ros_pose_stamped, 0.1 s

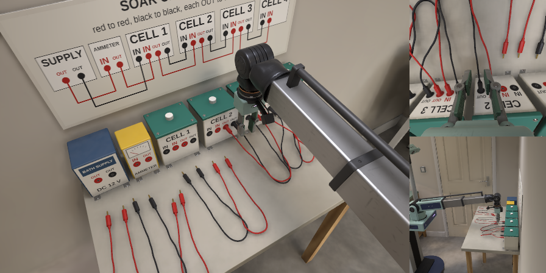R 880 -33 96, 3 0 -100, 7 100 0, 25. Base. Camera 441 306 629, 64 -29 -72, -47 -88 -6
pose: {position: {x: 0.8795, y: -0.0327, z: 0.0958}, orientation: {x: 0.037, y: 0.999, z: -0.001, w: 0.017}}
gripper: {position: 0.0248}
base: {forward: 0.0000, left: 0.0000, turn_left: 0.000}

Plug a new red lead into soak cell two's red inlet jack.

pose: {position: {x: 0.8641, y: 0.0278, z: 0.0957}, orientation: {x: 0.057, y: 0.998, z: 0.002, w: 0.002}}
